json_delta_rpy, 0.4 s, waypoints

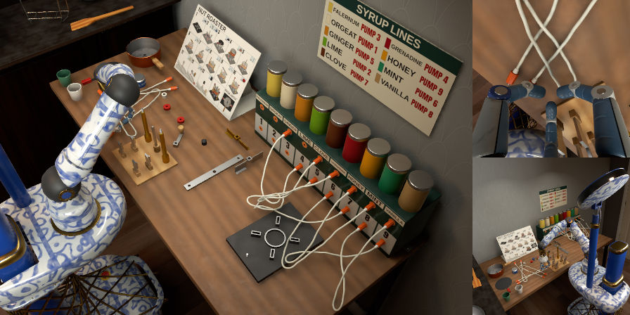R 364 290 49, 0 0 -100, 43 -90 0, 21, tips 0 -18 133, 15 9 133, -16 9 132. Base. Camera -15 -992 1324, 38 53 -76, 81 -59 0

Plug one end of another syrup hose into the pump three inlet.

{"arm": {"position": {"x": 5.9, "y": -8.3, "z": -46.5}, "rotation": {"roll": 0.1, "pitch": 0.1, "yaw": -0.2}, "thumb": {"thumb_x": 0.0, "thumb_y": 0.3, "thumb_z": -0.2}, "index": {"index_x": 0.5, "index_y": 0.3, "index_z": -0.1}, "middle": {"middle_x": 0.1, "middle_y": 0.0, "middle_z": 0.1}}, "base": {"forward": 0.2, "left": 0.1, "turn_left": 0.0}}
